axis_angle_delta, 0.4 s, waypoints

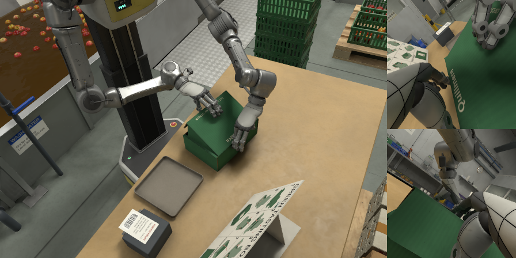R 511 5 933, 54 1 -84, 84 2 54, 104, tips 9 -10 132, 25 113 135, 6 113 135, -12 113 131. L 674 24 888, 3 0 -100, -16 99 -1, 104, tips 9 10 133, 24 -113 135, 6 -113 136, -11 -113 132. Base. Camera 1143 -581 1812, -52 41 -75, 69 72 -10

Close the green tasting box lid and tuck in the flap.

right position: 5.3 0.1 1.9; rotation: -0.04 -1.00 0.01 4.2; gripper: 10.2; thumb: 0.1 0.4 0.1; index: 0.0 0.0 0.0; middle: 0.0 -0.1 0.0; ring: 0.0 0.0 0.0
left position: -0.2 0.0 -0.1; rotation: 0.06 0.18 0.98 0.3; thumb: 0.0 -0.1 0.0; index: 0.2 0.0 0.0; middle: 0.0 0.0 0.0; ring: 0.0 0.0 0.0
base: 0.0 0.0 0.0
